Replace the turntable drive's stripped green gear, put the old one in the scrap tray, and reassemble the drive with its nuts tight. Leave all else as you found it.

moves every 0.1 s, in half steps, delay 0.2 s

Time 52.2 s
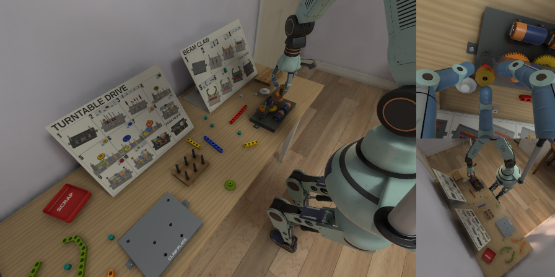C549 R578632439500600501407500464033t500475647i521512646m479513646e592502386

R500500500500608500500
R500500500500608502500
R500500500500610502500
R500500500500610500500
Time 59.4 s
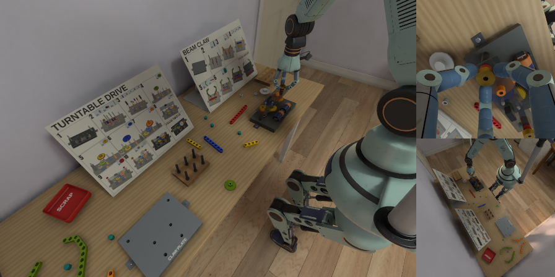C549 R578632440500600500454500411026t500478646i519510646m482510645e592502387

R500500500500610502500t500498501i502502501m498502501
R500500498498608500500
R500500498498608500500t500499501m498501501
R500500500500610500500
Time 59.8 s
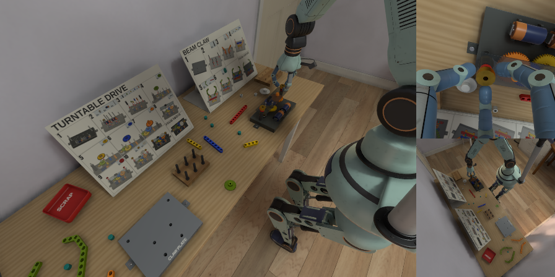C549 R578632439500600500403500474031t500476647i521512647m480512646e592502386

R500500502500610500500
R500500500500608500500
R500500500500610502500
R500500500500610502500
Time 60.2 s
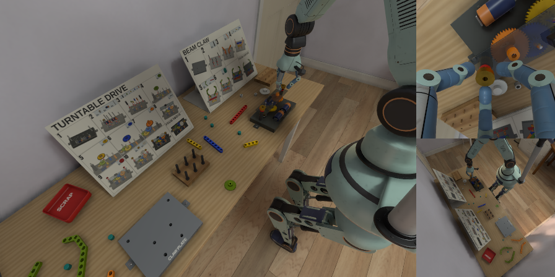C549 R578632439500600501415500553032t500476647i521512647m479512646e592502386

R500500500498610500500
R500500500498608500500
R500500500500608500500
R500500500500610500500
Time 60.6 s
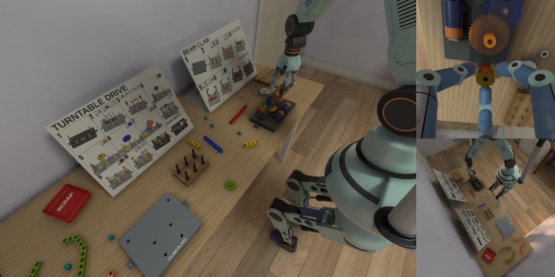C549 R578632439500600500471500596032t500476647i521512647m479512646e592502387

R500500500500608502500
R500500500500610502500
R500500500500610500500
R500500500500608500500
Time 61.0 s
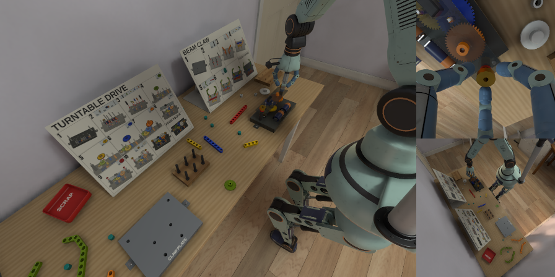C549 R578632439500600500559500581032t500476647i521512647m479512646e592502386

R500500500500610500500
R500500500500610500500
R500500500500610500500
R500500500500610500500
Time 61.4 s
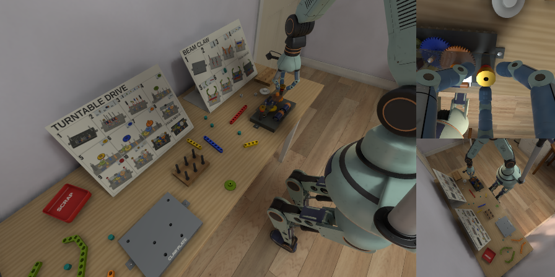C549 R578632439500600500598500522032t500476647i521512647m479512646e592502387

R500500500500610502500
R500500500500610502500
R500500500500608500500
R500500500500602500500
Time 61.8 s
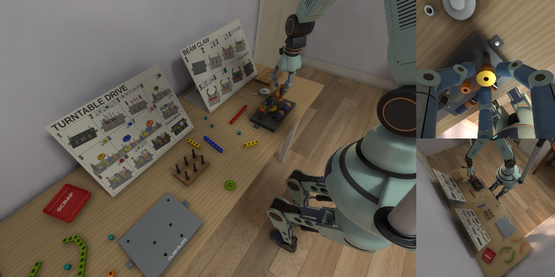C549 R578632440499600500582501443032t500476647i521512647m479512646e592502386

R500500500500564500500
hold
hold
R500500500500500500500
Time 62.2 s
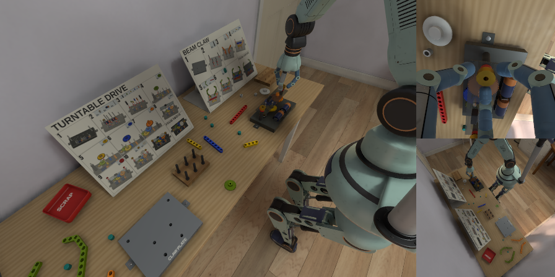C549 R578632440500600501546501411032t500476647i521512647m479512646e592502386

hold
Rt500507500i494497500m505498500
R500500500500498500500t500503499i498499499m502499499
R500500500500496500500t500506497i492495496m508496497
R500500500500494500500t500505500i495497500m504498500
R500500500500494500500t500501501i501500501m502499501
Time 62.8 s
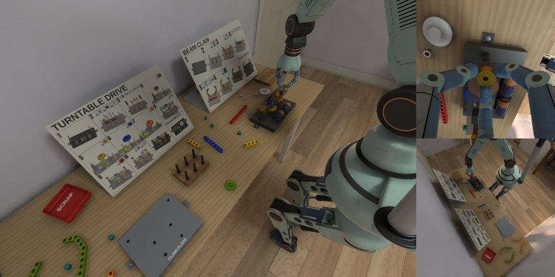C549 R578632440500600501547501412023t500481646i517510646m483510645e592502386

R500500500500494500500t500502499i496498498m503499499
R500502498500488500500t500507496i490494494m509495495
R500500498500452500500i489493494
R500498500500414498500i491494495
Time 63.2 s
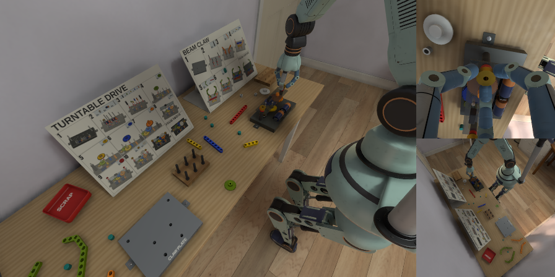C549 R578632440500600501552501415021t500481646i516510646m484509646e592502386

R500498500500396498500t500507496i490493494m509496495
R498498500500392500500t500509496i489493494m511495495
R500498500500392500500t500510495i487492492m512494493
R500498500500392500500i486491492m513493493
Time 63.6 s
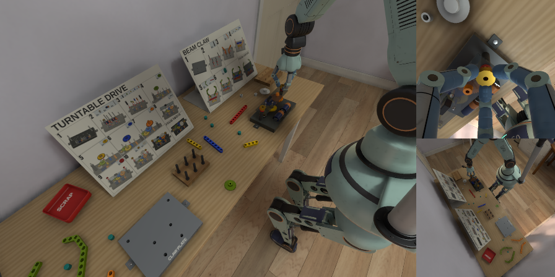C549 R578632440500600500595500470020t500482645i516510646m484509645e592502387

R500498500500392500500
R500496500500392500500
R500496500500392500500
R500498500500392500500
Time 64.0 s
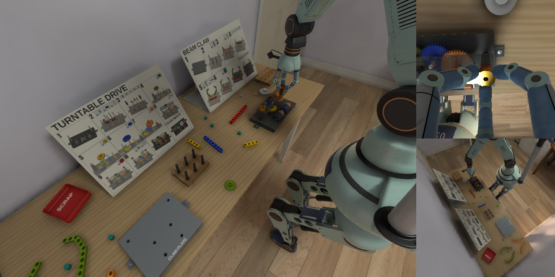C549 R578632440500600500588500548020t500482645i515510645m484509645e592502386

R500496500500394500500
R500496500502392500500
R500496500502394500500
R500496498500392500500i488491493
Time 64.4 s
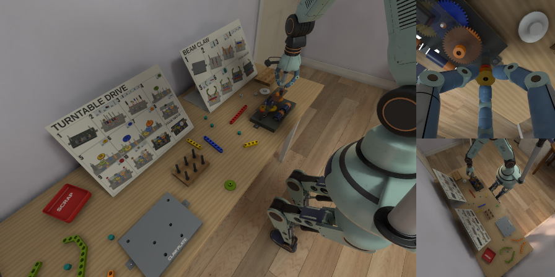C549 R578632440500600500527500596020t500482645i515509645m484509645e592502386

R500496500500394498500
R500496500500392498500
R498496499500394500500
R500496500500392500500
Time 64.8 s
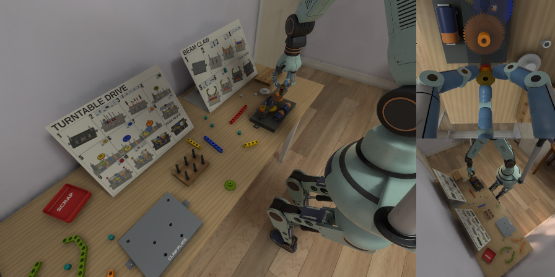C549 R578632440500600500440500580020t500482645i515509645m484509645e592502386

R500496500500392500500
R500494500500394500500
R500494500500394500500
R500496500502394500500
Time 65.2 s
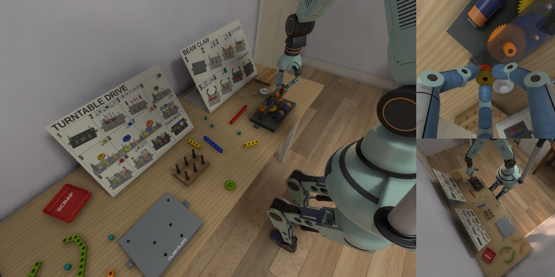C549 R578632440500600500401500513020t500482645i515509645m484509645e592502386

R500500498502392500500
R500500498500398498500
R500500500500436498500
hold
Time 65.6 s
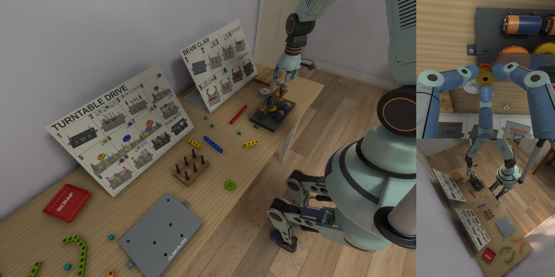C549 R578631439500600500415500447020t500482645i516508645m484509645e592501386

Rt500508496i490493494m510494494
Rt500506497i492495496m508496496
R500498500
R500494500t500507497
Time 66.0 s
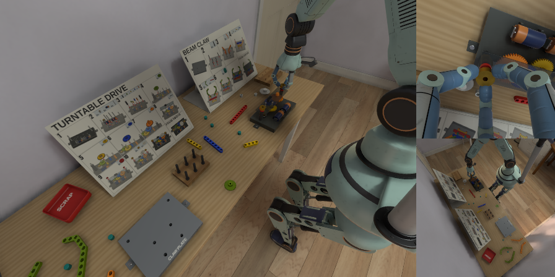C549 R578631440500600500421500439020t500481645i516508645m485509645e592502386

R502486501500504500500m507496496
R520478516500530500500
R538474530500556500500
R549484541500570500500t500508497i491495495m508495496
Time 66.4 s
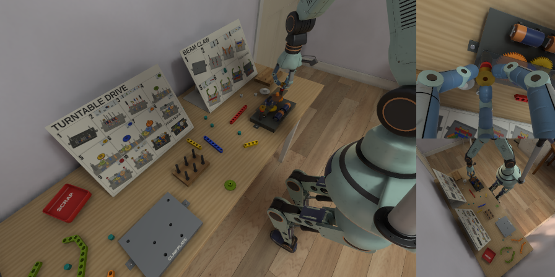C549 R579628441500600500415500447021t500481645i516508646m484509645e593501385

R554502544500572500500t500509496i489494494m510494495
R549526539500572500500t500510495i488493493m511493494
R541546531500574500500t500511495i487492493m512493494
R526562520500574500500
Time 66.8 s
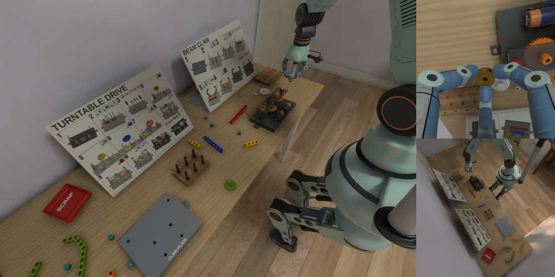C549 R590629450500600500400500497020t500481645i515509645m484509645e597503390

R513570511500574500500
R505568505500568500500
R502562501502560500500
R500552498502536500500
